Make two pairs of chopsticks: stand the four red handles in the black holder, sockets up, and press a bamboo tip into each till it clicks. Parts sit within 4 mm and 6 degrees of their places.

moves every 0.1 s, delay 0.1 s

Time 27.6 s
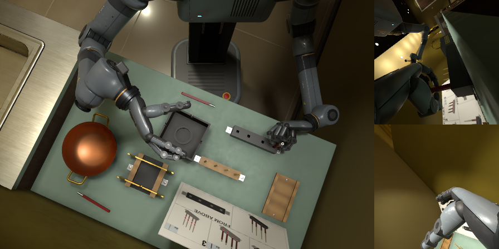C580 R497673276598517489490496401096t517487622i529606623m506607625r482607621e425732360 L579765274451506413583534456004t517469607i525440609m506456574r487459566e602752385

Rm500499500 Lm500500501
Rm500485500r501492501
Rm500453486r503463497
Ri500499500m500444466r505438472
Rm500456454r504445451
Rm500480463r502470454
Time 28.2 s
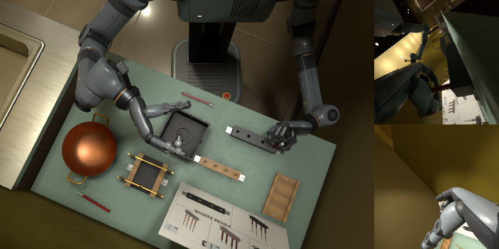C580 R497673276598517489490496401073t517487622i529605624m506550594r487547597e425732360 L579765274451506413583534456004t517469607i525440609m506456575r487459567e602752385

hold
hold
Rr500500495
R496500501501501499500t500505502i499490502r500501495 L502498505
R490500504504503497500t500511502i498484500 L506496514
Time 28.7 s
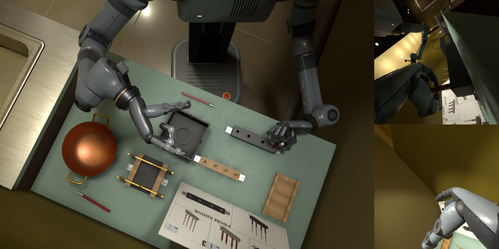C580 R497673276598517489489497401069t517488622i529603624m506543575r487540568e425732360 L579765274451507413583534456004t517469607i525440609m506456575r487459567e602752385

R483499507507506495500i499485498 L509493521
R477498509510509494500t500511500i499488492 L510492525501500501500
R474499510511510493500t500510496i499489486 L511493521504498503500
R473500510512510492500t500510491i499489487 L512495514507496506500
R475501509513511492500t500512485i499490492 L513496508510495508500
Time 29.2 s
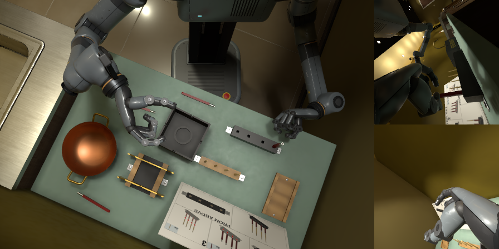C580 R484673280597508476474517405038t517506621i527578612m506543575r487541567e421731371 L585762285453510412583540461004t517469607i525440609m506456575r487459567e603750396

R477502508514511493500t500511487i499490497 L513496506512494510500
R480502509514511494500t500511492i499489500e493495513 L514495506513493510500e493499513
R481502509513511494500t500510497i499495500 L515495507513493510500
R482503508513511495500t500511499i500496500 L514495507513493510500
R484504507514511495500t500501499i500498499 L514496506513493510500e506493517
